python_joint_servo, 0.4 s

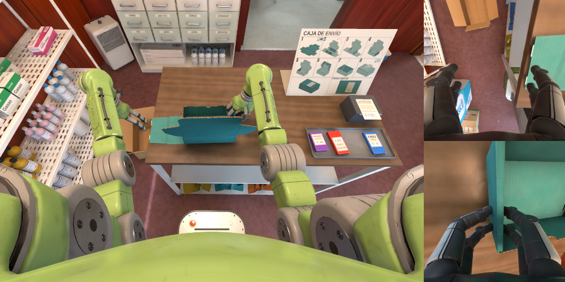R joints -4 4 60 34 55 -121 -45, 565 -103 50, -1 23 -97, -4 97 23, 3, tips 18 -8 146, 18 11 147, -18 11 145, -18 -8 145. L joints 21 -4 73 31 41 -122 111, 518 373 66, 1 2 -100, 0 -100 -2, 126, tips 19 73 147, 18 -73 147, -18 -73 147, -18 73 146. Torso joints 730. Base. Head 0 63. Camera 97 1 737, 45 0 -89, 0 -100 0
right.servo_j([-0.074, 0.077, 1.041, 0.599, 0.958, -2.107, -0.781])
right.gripper.move(0.003)
right.move_thumb(0.018, -0.008, 0.146)
right.move_index(0.018, 0.011, 0.147)
right.move_middle(-0.018, 0.011, 0.145)
right.move_ring(-0.018, -0.008, 0.145)
left.servo_j([0.372, -0.074, 1.272, 0.550, 0.722, -2.138, 1.934])
left.gripper.move(0.126)
left.move_thumb(0.019, 0.073, 0.147)
left.move_index(0.018, -0.073, 0.147)
left.move_middle(-0.018, -0.073, 0.147)
left.move_ring(-0.018, 0.073, 0.146)
torso.move(0.730)
base.move(0.000, 0.000, 0.000)
head.move(0.000, 1.098)

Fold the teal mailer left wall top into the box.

right.servo_j([-0.017, 0.070, 1.048, 0.591, 1.055, -2.107, -0.826])
right.gripper.move(0.000)
right.move_thumb(0.018, 0.014, 0.133)
right.move_index(0.018, -0.024, 0.125)
right.move_middle(-0.018, -0.021, 0.127)
right.move_ring(-0.018, 0.023, 0.126)
left.servo_j([0.381, -0.028, 1.146, 0.531, 0.647, -2.015, 1.892])
left.move_thumb(0.019, 0.074, 0.147)
left.move_index(0.018, -0.074, 0.147)
left.move_middle(-0.018, -0.074, 0.147)
left.move_ring(-0.018, 0.074, 0.147)
